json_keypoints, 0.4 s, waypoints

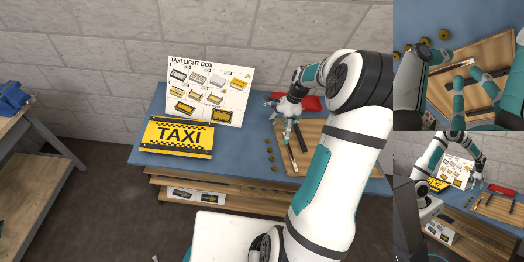R 620 -106 118, 0 0 -100, 35 -94 0, 36, tips 0 -26 147, 113 -37 129, 16 21 147, -15 21 147, -112 -37 129. Base. Head 8 53. Camera 16 197 796, 59 8 -80, 14 -99 0
{"arm": {"points": [620.2, -106.8, 238.1, 610.3, -80.0, 118.2, 630.0, -132.7, 118.0], "thumb": [0.0, -26.0, 146.6], "index": [112.8, -36.5, 129.2], "middle": [15.5, 21.0, 146.9], "ring": [-15.4, 21.2, 146.5], "little": [-112.5, -36.6, 129.4]}, "base": [0.0, 0.0, 0.000], "head": [0.140, 0.926]}

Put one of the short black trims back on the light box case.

{"arm": {"points": [651.9, -201.7, 238.2, 648.5, -173.8, 118.1, 655.4, -230.0, 118.2], "thumb": [0.0, -25.9, 146.5], "index": [113.2, -36.8, 128.7], "middle": [15.3, 21.0, 146.1], "ring": [-15.4, 21.2, 146.4], "little": [-113.1, -36.7, 129.5]}, "base": [-0.1, -0.2, 0.000], "head": [0.138, 0.926]}
